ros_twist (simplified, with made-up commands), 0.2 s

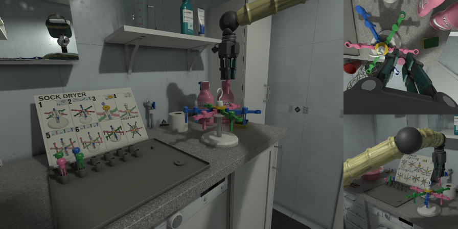R 733 -529 299, 1 0 -100, -25 -97 0, 20. Base. Camera 326 224 307, 71 -67 -22, -69 -72 -5

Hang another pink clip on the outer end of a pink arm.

twist: {linear: {x: -0.073, y: -0.186, z: -0.021}, angular: {x: 0.03, y: 0.00, z: -0.01}}
gripper: {position: 0.000}
cmd_vel: {linear: {x: 0.000, y: 0.000}, angular: {z: 0.00}}
